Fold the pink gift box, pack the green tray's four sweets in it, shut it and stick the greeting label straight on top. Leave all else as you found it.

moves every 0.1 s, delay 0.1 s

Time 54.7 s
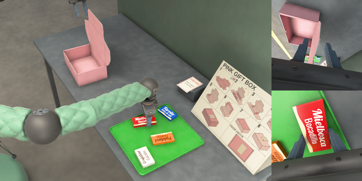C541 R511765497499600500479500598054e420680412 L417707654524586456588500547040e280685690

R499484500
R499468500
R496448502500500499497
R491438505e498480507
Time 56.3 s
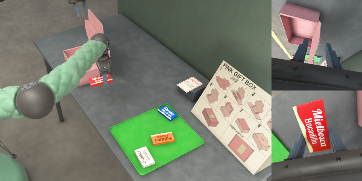C541 R453735541500600500464500593054e416658420 L417707654524586455588500547040e280685690

R459500556501496500500e509495554
R465501561500495500500e509498562
R470502565500495500500e508501568
R473503565500496501500e505503569
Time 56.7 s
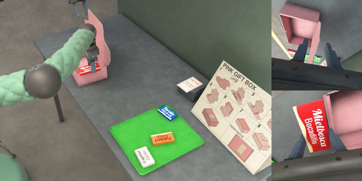C541 R437736565500600499458501591054e419654439 L417707654524586455588500547040e280685690

R474503565501496500500e502504570
R474502566501497500500e500508570
R474502564501498500500e497510570
R475502562e494511569
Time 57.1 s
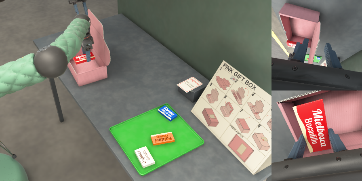C541 R427738592499600499454500589054e419654465 L417707654524586455588500547040e280685690

R479501552e493511559
R485501538e494511544
R493500519
R498498505
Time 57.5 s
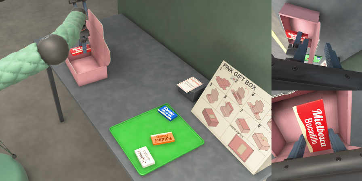C541 R419739612499600500453500588054e416655487 L417708654524586455588500547040e280685690

hold
hold
hold
hold
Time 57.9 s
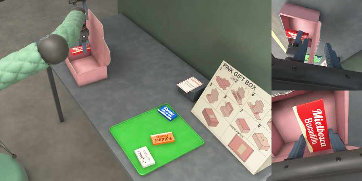C541 R419739613500600500453500588054e416656488 L417707654524586456588500547040e280685690

hold
R500498498
hold
hold
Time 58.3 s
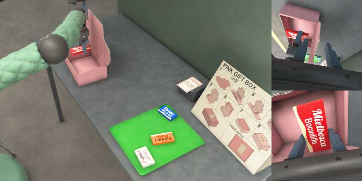C541 R419739613500600500453500588054e416656488 L417708654524586455588500547040e280685690

R499498498
hold
R499502498
R499510498
R500521498
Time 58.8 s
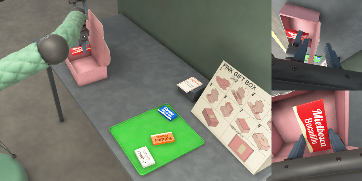C541 R419741613500600500453500588054e416656488 L417707654524586455588500547040e280685690

R500530498
R499537498
R499538499e504524513
R499533499
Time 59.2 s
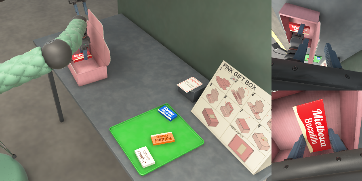C541 R419753612499600500453500588054e418662489 L417708654524586455588500547040e280685690

R499526499
R499517499
R499511499
R500505499500501500515
